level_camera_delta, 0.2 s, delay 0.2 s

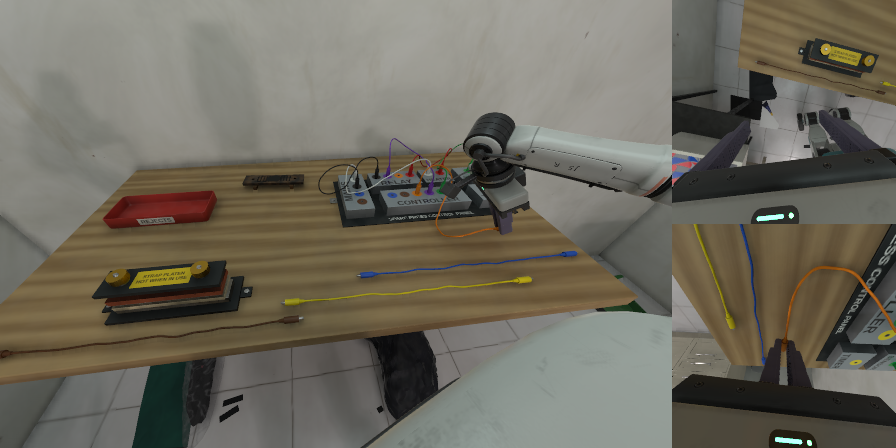R 392 373 415, 53 84 9, -5 -7 100, 11. L -449 152 60, 0 100 0, 88 0 48, 128. Base. Head -29 42. Camera 439, 0 66 75, 100 0 0

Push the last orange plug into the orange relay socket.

R475458533516519525489 L500500500 B500500500
